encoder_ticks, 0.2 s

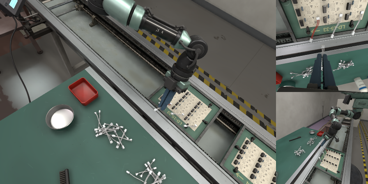R joints -30 100 -102 90 75 -85 134, 291 476 83, 42 12 -90, 17 97 20, 4. Torso joints 447. Camera 570 541 604, -42 -29 -86, -70 71 11
1709,3188,889,3076,2903,1084,3573,4,447

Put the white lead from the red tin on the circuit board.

1592,3172,882,2939,2916,1078,3550,0,447
